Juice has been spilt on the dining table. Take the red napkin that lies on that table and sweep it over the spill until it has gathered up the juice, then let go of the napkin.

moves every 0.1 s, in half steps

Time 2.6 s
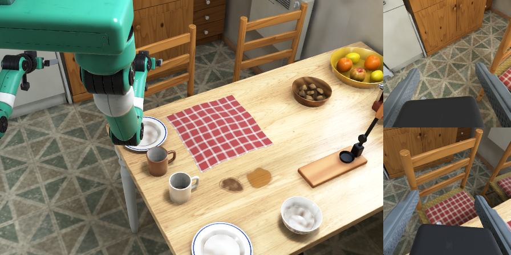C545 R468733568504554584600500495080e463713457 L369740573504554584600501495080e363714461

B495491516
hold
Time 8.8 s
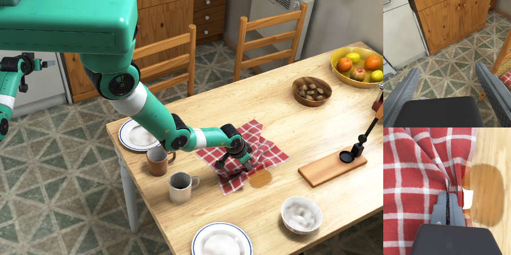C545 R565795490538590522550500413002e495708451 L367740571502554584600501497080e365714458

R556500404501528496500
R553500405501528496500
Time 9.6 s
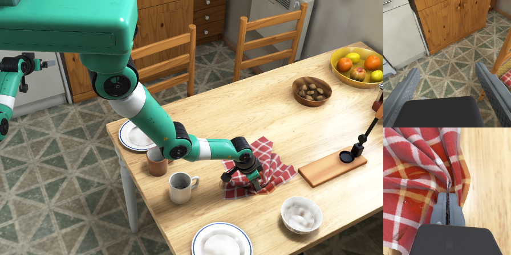C545 R568795471535593513535500406002e497709444 L367740571502554584600501498080e365714458

R438502581499476504500
R449502589500474500500
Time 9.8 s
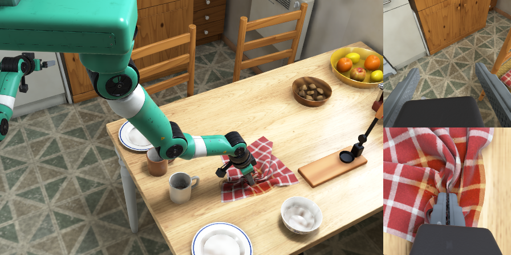C545 R563795478534593515541500409002e494710445 L367740571502554584600501498080e365714458

R474500589502476497500
R504500576506482492500
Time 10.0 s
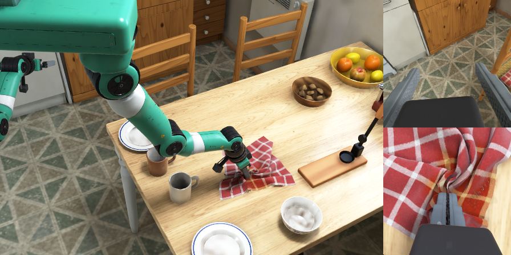C545 R561795485534592517547499412002e493710448 L367740571502554584600501498080e365714458

R534500531509496489500
R551500479509510489500
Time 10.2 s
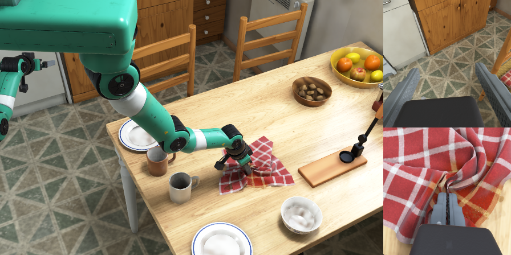C545 R564795488536591520548500412002e495709450 L367740571502554584600501498080e365714458

R553500435505520494500
R546500411500524500500
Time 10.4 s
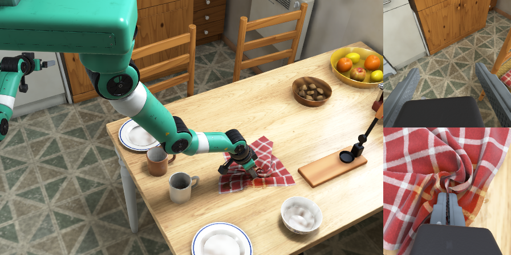C545 R568795484539590520545501411002e497708448 L367740571502554584600501497080e365714458

R533500399496526505500
R521500395494526508500
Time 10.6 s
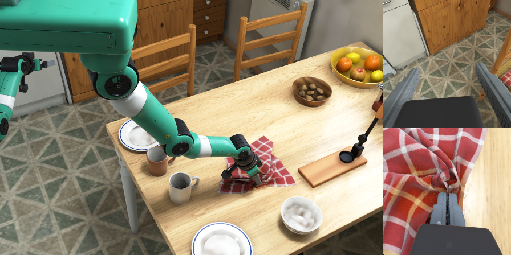C545 R571795474539591516537501407002e498708446 L367740571502554584600501497080e365714458

R499500396495526509500
R478502407497522508500
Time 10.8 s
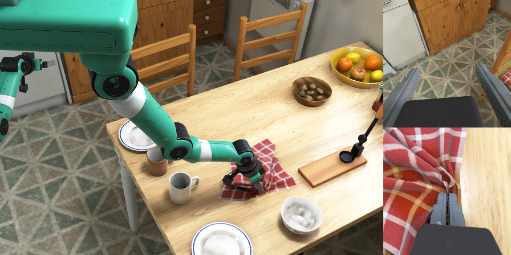C545 R571795466537592512530501405002e497709443 L367740571502554584600501497080e365714458

R448502443499512502500
R429502483499500494500
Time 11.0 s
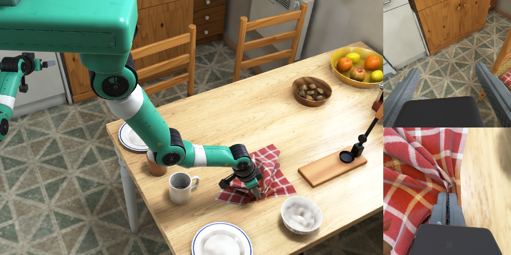C545 R567795461537592511527501404002e493711440 L367740571502554584600501497080e365714458

R430502532500486493500
R442502569501478496500
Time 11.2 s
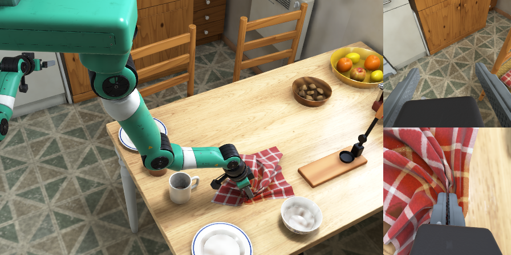C545 R561795463539591512530500405002e485714439 L367740571502554584600501498080e365714458

R458500594501472498500
R469500605502470501500
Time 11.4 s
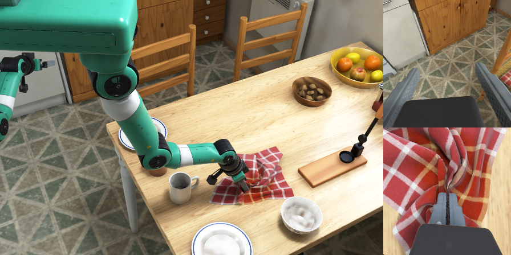C545 R558795471539591515538499407002e483715440 L367740571502554584600501498080e365714458

R471500606500470503500
R473500608499470504500
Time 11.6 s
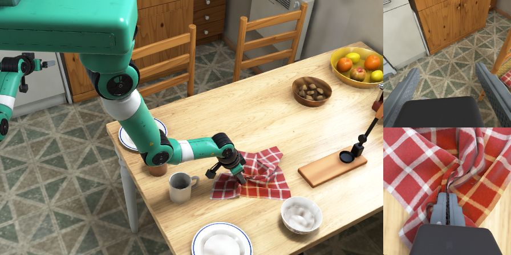C545 R556795480537591518545500411002e484714442 L367740571502554584600501498080e365714458

R466500613498468506500
R460500618498466506500
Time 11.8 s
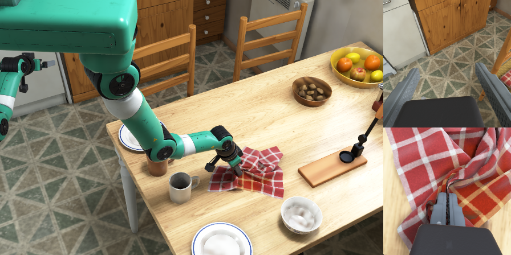C545 R554795489534592520553499415002e486713445 L367740571502554584600501498080e365714458

R449500625497464508500
R438502629497462508500
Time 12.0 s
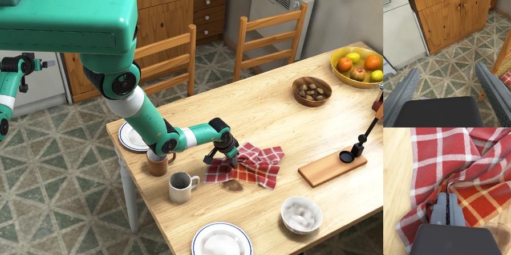C545 R550795499530593522561499421002e488712450 L367740571502554584600501498080e365714458

R431500632500462503500
R425500629506462495500
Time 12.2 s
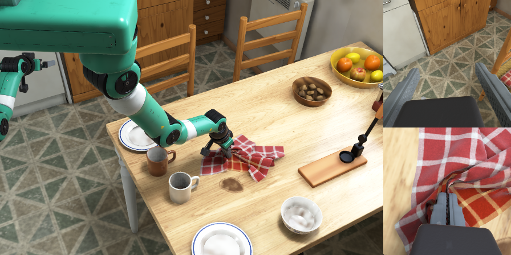C545 R544795510527593525569499428002e489710455 L367740571502554584600501498080e365714458

R428500616512466491500
R436500600515472491500
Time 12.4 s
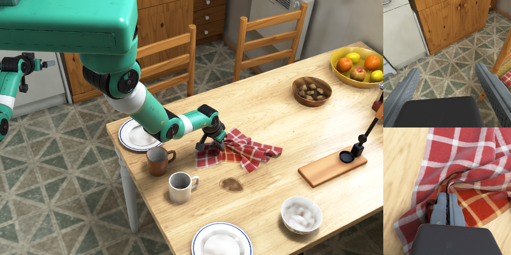C545 R538795519527591530576499435002e488709459 L367740571502554584600501498080e365714458

R459500567510480493500
R478498536
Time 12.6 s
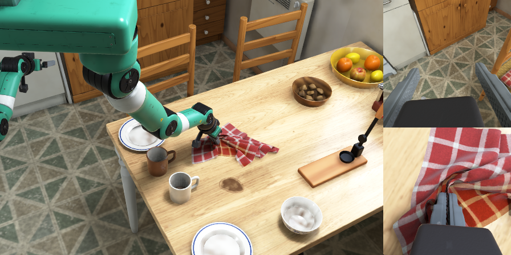C545 R535795525527590535579500439002e486708462 L367740571502554584600501498080e365714458

hold
R498500503
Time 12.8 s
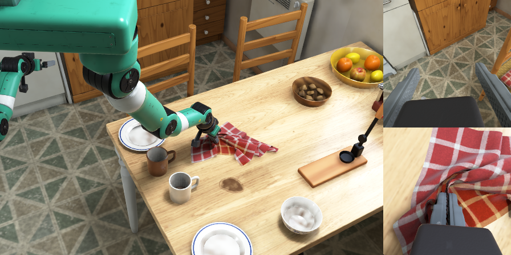C545 R534795526527590535580500440002e486708462 L367740571502554584600501498080e365714458

hold
hold
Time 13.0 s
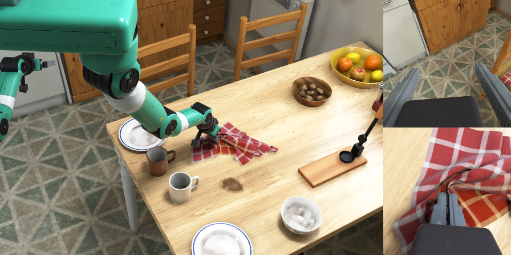C545 R534795526527589536580500440002e486708462 L367740571502554584600501498080e365714458

hold
hold
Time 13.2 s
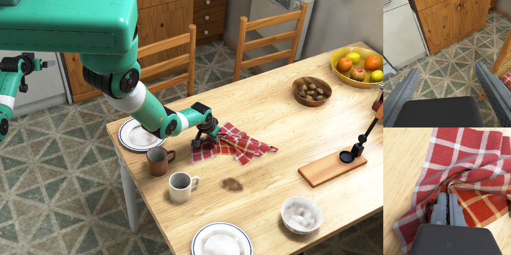C545 R534795526527589536580500440002e486708462 L367740571502554584600501497080e365714458

hold
R501500498
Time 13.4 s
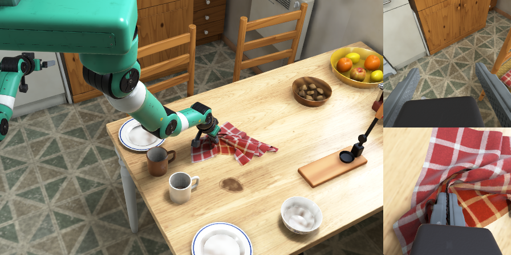C545 R534795526527589535580500440002e486708462 L367740571502554584600501497080e365714458

hold
hold
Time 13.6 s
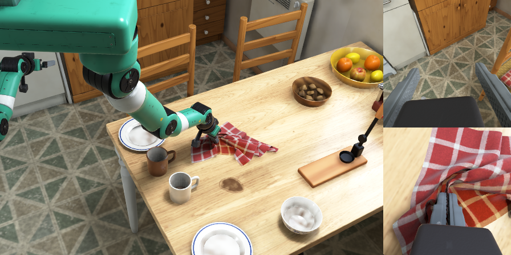C545 R534795526527589536580500440002e486708462 L367740571502554584600501497080e365714458

hold
hold
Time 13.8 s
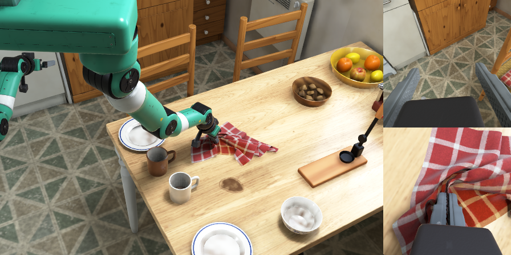C545 R534795526527589536580500440002e486708462 L367740571502554584600501497080e365714458

R500498500500500500522
R500496500500500500540
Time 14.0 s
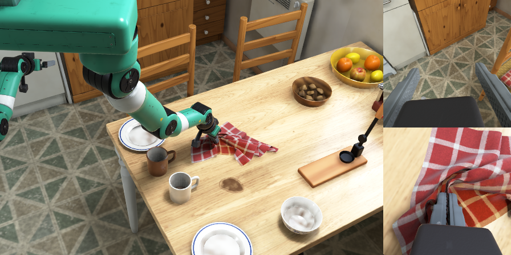C545 R534795526527589535580500440007e486708462 L367740571502554584600501497080e365714458

R500494500499500502540
R502492501498500503540
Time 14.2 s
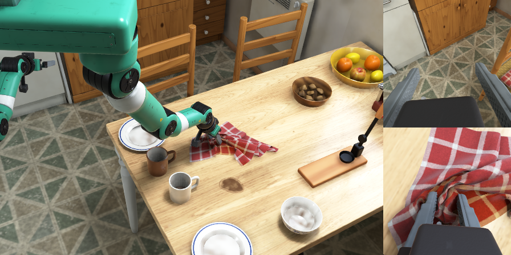C545 R534794525527590535580500440036e486708462 L367740571502554584600501497080e365714458

R502486501495500504540
R500478500495500504537
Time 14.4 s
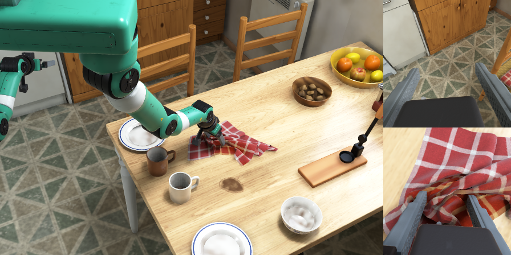C545 R535793526526590534580500440065e486708462 L367740571502554584600501497080e365714458

R497458498504500498500
R495436494517500488500
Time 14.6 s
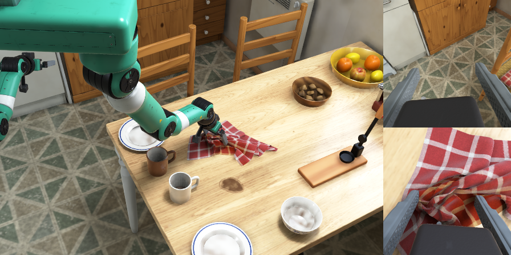C545 R534790526526590535580500440080e485709461 L367740571502554584600501497080e365714458

R491408488529500479500
R488388483536500472500
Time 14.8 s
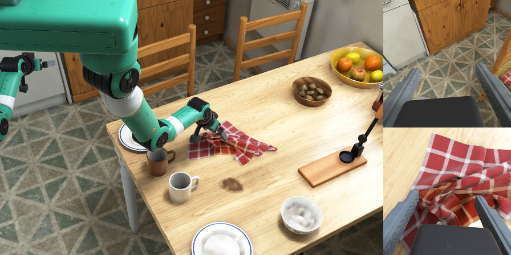C545 R534782525532585542580500440080e480713454 L367740571502554584600501498080e365714458

R483374479536500472500
R483376477535500474500
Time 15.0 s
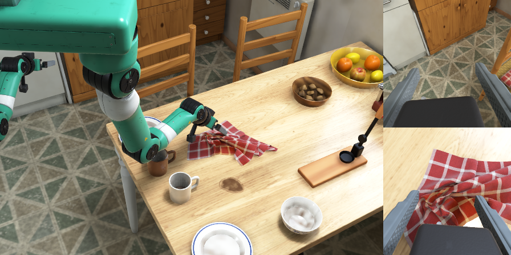C545 R532772523538578550580500440080e474716446 L367740571502554584600501498080e365714459

R488408483525500481500
hold
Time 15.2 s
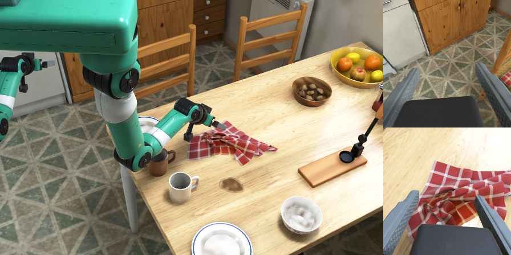C545 R531764521542572555580500440080e469717439 L367740571502554584600501498080e365714458

hold
hold
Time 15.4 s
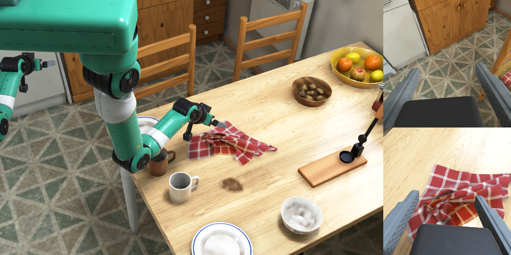C545 R531763521543571556580500440080e468717438 L367740571502554584600501498080e365714458

hold
hold
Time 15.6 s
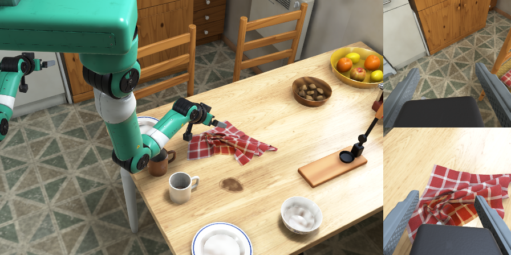C545 R531763521543571556580500440080e468717438 L367740571502554584600501497080e365714458

hold
hold
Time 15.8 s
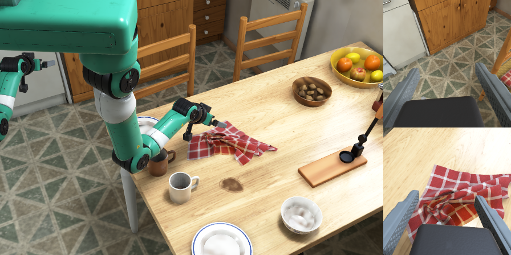C545 R531763521543571556580500440080e468717438 L367740571502554584600501497080e365714458

hold
hold
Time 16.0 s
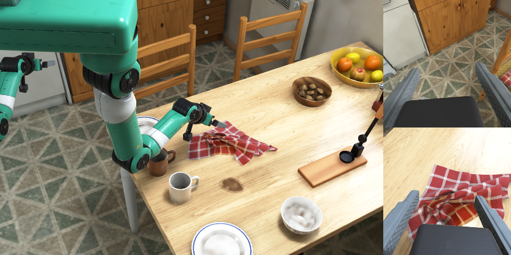C545 R531763521543571556580500440080e468717438 L367740571502554584600501497080e365714458

hold
hold
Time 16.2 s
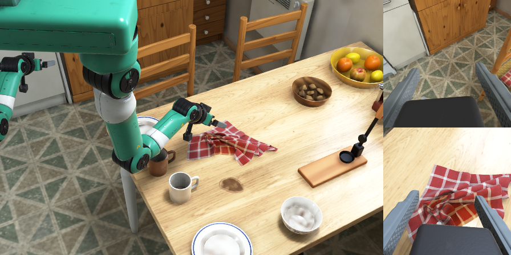C545 R531763521543571556580500440080e468717438 L367740571502554584600501497080e365714458

hold
hold
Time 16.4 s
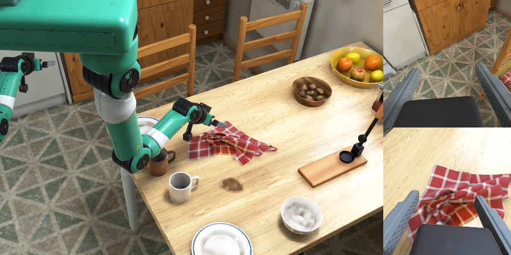C545 R531763521543571556580500440080e468717438 L367740571502554584600501497080e365714458

hold
hold
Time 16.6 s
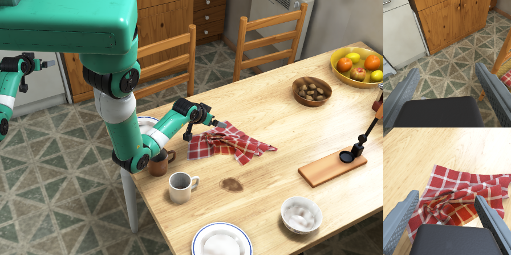C545 R531763521543571556580500440080e468717438 L367740571502554584600501497080e365714458

hold
hold
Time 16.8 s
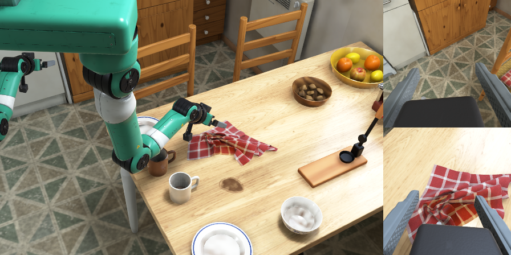C545 R531763521543571556580500440080e468717438 L367740571502554584600501497080e365714458

done
